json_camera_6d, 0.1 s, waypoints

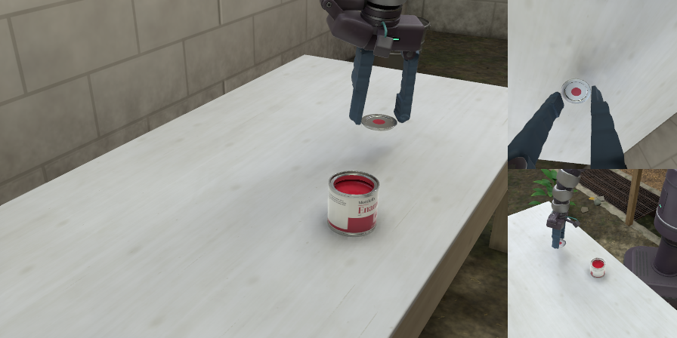R 193 -99 1038, -6 80 60, -100 -1 -9, 67. Camera 480, -3 -88 -47
{"arm": {"position": [0.193, -0.099, 1.038], "rotation": [0.068, 0.603, -0.795, -0.996, -0.009, -0.092], "gripper": 0.067}}

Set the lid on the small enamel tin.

{"arm": {"position": [0.177, -0.102, 0.985], "rotation": [0.129, 0.583, -0.802, -0.990, 0.023, -0.142], "gripper": 0.060}}
